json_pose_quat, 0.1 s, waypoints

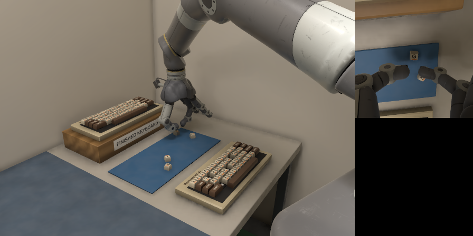R 766 -133 39, 0 -6 -100, 19 -98 6, 15, tips 0 -20 158, 30 122 160, 0 18 160, -30 123 159. Camera -16 405 497, 76 -51 -41, -56 -83 0
{"arm": {"position": [0.766, -0.133, 0.039], "rotation": [0.030, 0.995, 0.097, -0.005], "gripper": 0.015, "thumb": [0.000, -0.020, 0.158], "index": [0.030, 0.122, 0.160], "middle": [0.000, 0.018, 0.160], "ring": [-0.030, 0.123, 0.159]}}

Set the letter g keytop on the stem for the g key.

{"arm": {"position": [0.778, -0.133, 0.034], "rotation": [0.033, 0.995, 0.092, 0.003], "thumb": [0.000, -0.019, 0.158], "index": [0.030, 0.125, 0.156], "ring": [-0.030, 0.125, 0.157]}}
